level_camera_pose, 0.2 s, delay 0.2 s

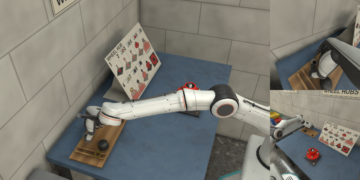R -260 969 872, -42 91 -7, -16 0 99, 30, tips 23 31 157, 23 102 158, 8 62 106, -14 57 94, -30 56 85. Base. Camera 1015, -2 64 77, 100 3 0
R435742468458591493484500599030t500500500i500500500m500500500r500500500l500500500 B500500500

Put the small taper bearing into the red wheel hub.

R435750468458590492484501599030
